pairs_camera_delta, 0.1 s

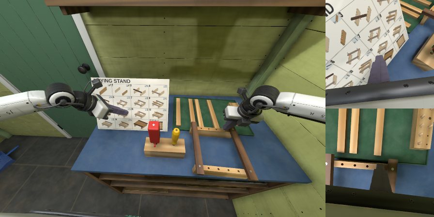R 331 98 567, 4 51 86, 99 11 -11, 0. L -192 20 553, 45 23 86, 70 51 -51, 0. Base. Head 5 45. Camera 1357, 0 -71 -71

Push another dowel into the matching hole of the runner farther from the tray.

R: position x=+18 y=-23 z=-9 rotation rx=-0.5 ry=-2.1 rz=-2.1 grip=+16 | L: position x=+0 y=+1 z=+0 grip=+1 | base forward=+0 left=+0 turn_left=+0.0
